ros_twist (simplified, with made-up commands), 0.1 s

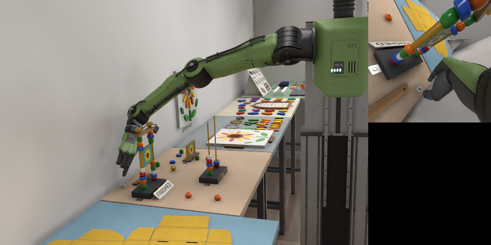R 183 -753 67, 10 -32 -94, 96 29 1, 16, tips 15 25 124, 15 68 126, 6 43 74, -10 40 66. Base. Camera 1429 -110 554, -93 -30 -22, -29 95 -6

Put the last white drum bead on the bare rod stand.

twist: {linear: {x: 0.000, y: 0.000, z: 0.000}, angular: {x: 0.00, y: 0.00, z: 0.00}}
gripper: {position: 0.016}
thumb: {thumb_x: 0.000, thumb_y: 0.000, thumb_z: 0.000}
index: {index_x: 0.000, index_y: 0.000, index_z: 0.000}
middle: {middle_x: 0.000, middle_y: 0.000, middle_z: 0.000}
ring: {ring_x: 0.000, ring_y: 0.000, ring_z: 0.000}
cmd_vel: {linear: {x: 0.000, y: 0.000}, angular: {z: 0.00}}
